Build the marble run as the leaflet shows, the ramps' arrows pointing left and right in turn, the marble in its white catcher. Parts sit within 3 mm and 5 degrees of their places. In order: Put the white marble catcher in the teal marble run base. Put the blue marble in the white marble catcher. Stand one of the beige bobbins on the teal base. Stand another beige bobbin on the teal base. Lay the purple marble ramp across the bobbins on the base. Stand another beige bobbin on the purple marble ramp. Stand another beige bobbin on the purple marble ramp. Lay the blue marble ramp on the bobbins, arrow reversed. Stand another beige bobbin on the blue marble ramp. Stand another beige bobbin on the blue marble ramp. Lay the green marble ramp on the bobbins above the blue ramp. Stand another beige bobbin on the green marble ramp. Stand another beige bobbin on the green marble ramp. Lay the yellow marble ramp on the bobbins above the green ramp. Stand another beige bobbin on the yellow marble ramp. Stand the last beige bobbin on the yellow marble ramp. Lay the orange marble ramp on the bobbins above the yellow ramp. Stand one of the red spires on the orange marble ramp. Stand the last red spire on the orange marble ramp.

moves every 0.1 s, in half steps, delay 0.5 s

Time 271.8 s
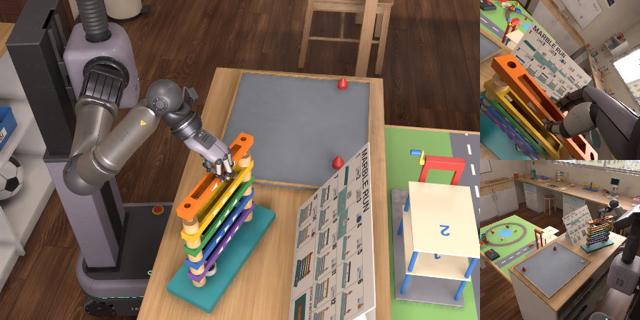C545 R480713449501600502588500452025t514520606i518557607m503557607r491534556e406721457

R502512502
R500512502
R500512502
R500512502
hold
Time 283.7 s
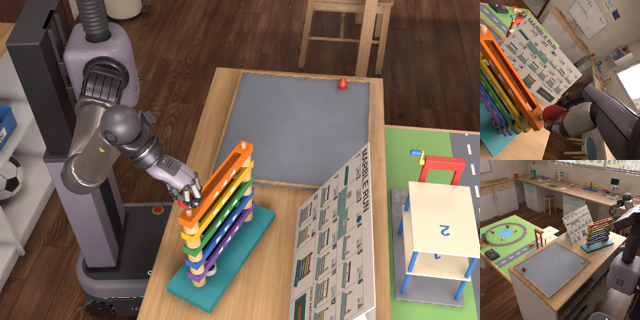C545 R465705425500600500594500466023t514521605i518559607m503554605r491534556e405719457

R502510502502500500500
R502520500504500501500
R502522500
R502518500
hold
hold
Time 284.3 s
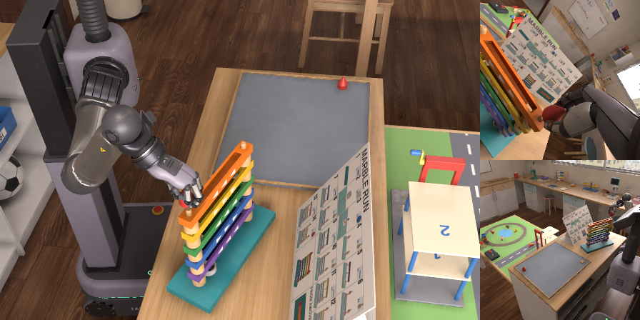C545 R466705426500600500594500466023t514521605i518559607m503554605r491534556e405720457

hold
R500500502
R502502500504500499500
R502506498508500499500
R502508498e492496499
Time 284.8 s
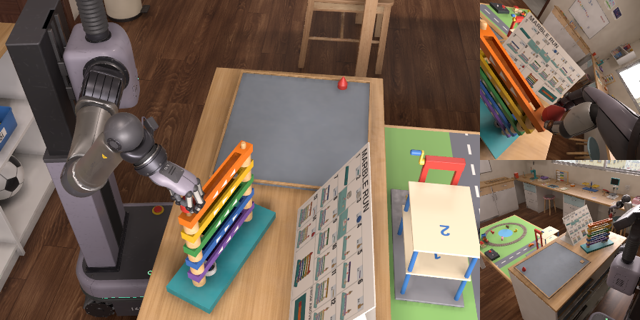C545 R466709425500600502594501466023t514521605i518559607m503554605r491534556e404722457

R502510500
R500508502
R500508502
R500512502
R502498500
R502498500
